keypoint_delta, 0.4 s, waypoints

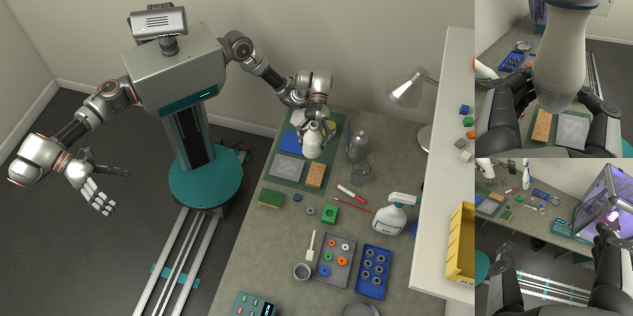R -427 1006 556, 78 57 -25, -4 -36 -93, 126, tips 0 -75 145, 23 74 147, 0 74 147, -23 74 147. L 167 1269 862, -19 42 -89, -98 0 21, 59, tips 0 42 145, 23 -32 147, 0 -35 147, -23 -34 147. Base. Camera 1551, -7 84 54, 100 9 0

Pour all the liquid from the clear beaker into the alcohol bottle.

R501501499499499500499499500 L500500499515501497486501504t500476496i500512498m500513498r500513498 B517482578
